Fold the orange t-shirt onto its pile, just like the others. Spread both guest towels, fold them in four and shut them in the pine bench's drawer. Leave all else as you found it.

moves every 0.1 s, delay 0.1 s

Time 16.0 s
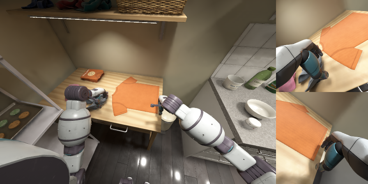C549 R546659348501600500516500599075t522511653i530606655m506607654e628627246 L434648354500600500480500402072t521488653i530396654m506395654e421659238 E512548

R493501500501501500500t500504500i500495500m500495500 L516504492t500497500i500504500m500504500
R494501500t500504500i500496500m500495500 L516506492t500496500i500505500m500505500
R494501499500501501500t500504500i500496500m500495500 L517507492i500505500m500505500e498500490
R495501500t500504500i500496500m500495500 L516506492t500496500i500504500m500505500e496499490
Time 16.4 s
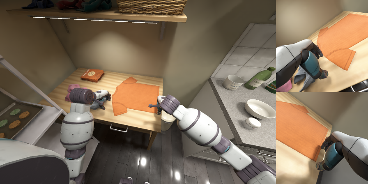C549 R544659348500600501517499599064t521516653i530600655m506601654e626628247 L441650351500600500480500402064t522484653i530401654m506399654e421659234 E512548

R494502500t500504500i500495500m500495500 L515507492t500496500i500505500m500505500e498500490
R494501500t500504500i500496500m500495500 L515508493t500496500m500505500e494499489
R494502499500501500500t500504500i500495500m500495500 L515510493t500496500i500505500m500505500e485496490
R494501500t500504500m500496500 L514509493t500496500m500505500e489497491
